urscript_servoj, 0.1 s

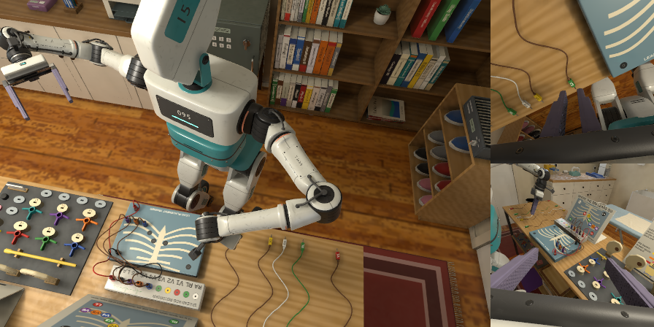R joints 138 115 -100 98 -42 100 -54, 309 -431 353, 42 79 -44, 88 -47 0, 128. L joints 105 55 -111 113 -69 92 49, 328 258 128, -35 2 -94, -9 -100 1, 20. Torso joints 317. Base. Camera 639 459 1145, -48 -24 -84, -47 88 2
servoj([2.4141, 2.0059, -1.7474, 1.7063, -0.7385, 1.7411, -0.9509]) # right
rq_move(0) # right
servoj([1.8396, 0.9628, -1.9390, 1.9746, -1.2020, 1.6050, 0.8629]) # left
rq_move(216) # left
set_torso([0.317])
set_base([0.000, 0.000, 0.0000])

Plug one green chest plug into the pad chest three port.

servoj([2.4142, 2.0059, -1.7471, 1.7072, -0.7386, 1.7408, -0.9502]) # right
servoj([1.7968, 0.9820, -1.9620, 1.9425, -1.1393, 1.6275, 0.9032]) # left
set_base([0.000, 0.000, -0.0003])
